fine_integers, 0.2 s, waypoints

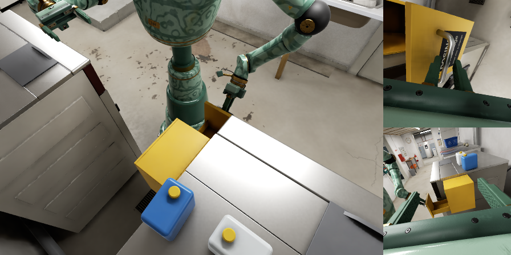R 402 -106 1329, 9 99 -7, 100 -9 -1, 110. L 151 359 966, 64 0 -77, -77 -1 -64, 24. Camera 680 640 1774, -39 -36 -85, -61 79 -5
40159,-10566,132927,-13347,-12071,-12338,11000,15060,35922,96585,-18296,18148,-6522,2382

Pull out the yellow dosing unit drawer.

40043,-10578,132964,-13340,-12073,-12346,11000,14526,35907,97557,-18241,18233,-6496,2669
